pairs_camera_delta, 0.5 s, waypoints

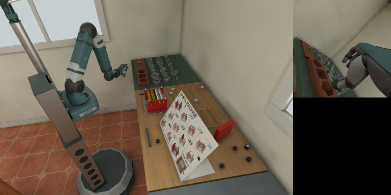R -178 -231 1408, 44 21 87, 31 -95 8, 21, tips 17 20 107, 17 68 108, 6 43 74. Base. Camera 865, -8 -78 -62

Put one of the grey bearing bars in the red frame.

position x=+111 y=+47 z=-92 rotation rx=-8.9 ry=+13.1 rz=+8.4 grip=-7 thumb thumb_x=+0 thumb_y=+7 thumb_z=+0 index index_x=+0 index_y=-4 index_z=+0 middle middle_x=-1 middle_y=+0 middle_z=+0 | base forward=+0 left=+0 turn_left=+0.0
